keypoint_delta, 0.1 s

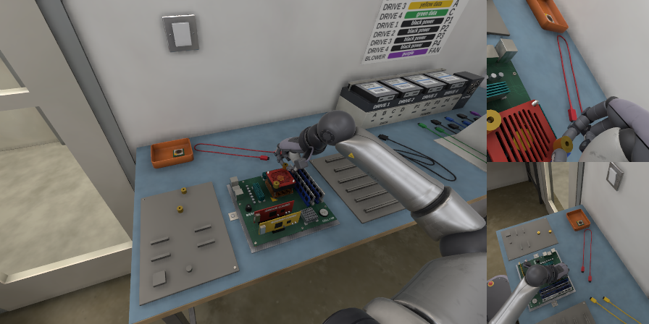R 116 415 437, 0 100 0, -58 0 81, 4, tips 16 26 90, 16 49 92, 6 37 54, -8 36 48. Base. Head -30 42. Camera 476, 0 67 74, 100 0 0

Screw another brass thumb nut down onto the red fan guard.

R500503500497499505502499497t500509497i501491495m500500500r500500500 B500500500 E499500
